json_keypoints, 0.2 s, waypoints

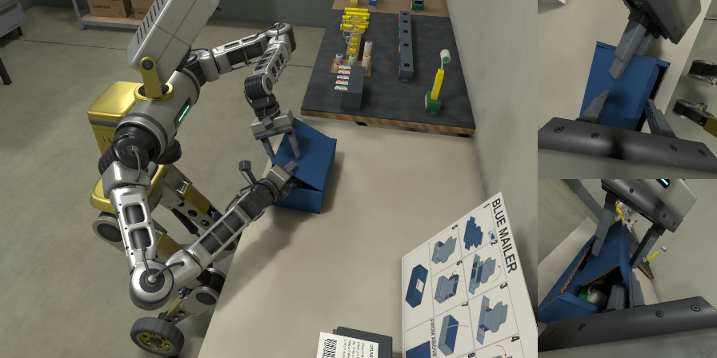R 408 -11 902, 31 94 -14, 43 -1 90, 7. L 383 34 905, 38 -17 -91, -92 -5 -38, 62. Base. Camera 544 -899 1658, -16 73 -66, 98 21 -1
{"right": {"points": [370.1, -123.8, 918.3, 401.8, -10.9, 889.5, 413.5, -11.2, 914.2]}, "left": {"points": [336.4, 55.1, 1013.7, 344.9, 32.5, 889.2, 420.2, 36.3, 920.5]}, "base": [0.0, 0.0, 0.000]}

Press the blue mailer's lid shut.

{"right": {"points": [365.6, -122.6, 912.0, 398.6, -9.2, 888.5, 406.6, -9.5, 906.8]}, "left": {"points": [325.2, 53.5, 1017.5, 327.4, 31.4, 892.9, 403.0, 34.3, 919.5]}, "base": [0.2, -0.1, 0.000]}
